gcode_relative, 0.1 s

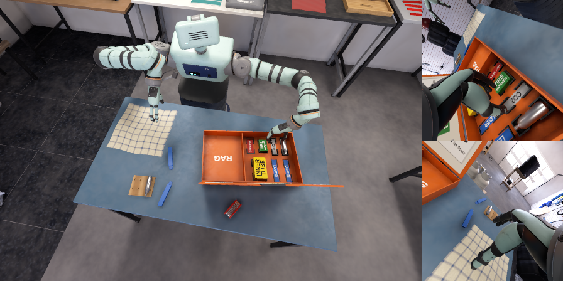R 557 -100 190, 0 0 -100, 100 0 0, 81, tips 13 -10 103, 18 89 104, 3 90 105. L 542 437 79, 16 19 -97, -17 97 16, 43, tips 13 -12 105, 17 -67 105, 3 -67 105. Base. Camera 1045 197 879, -49 -7 -87, -17 99 2

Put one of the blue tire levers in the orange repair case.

T1 G91 G1 X0.4 Y0.1 Z-0.2
T2 G91 G1 X6.9 Y-25.5 Z0.3 A-0.6 B0.4 C0.4 S43.8
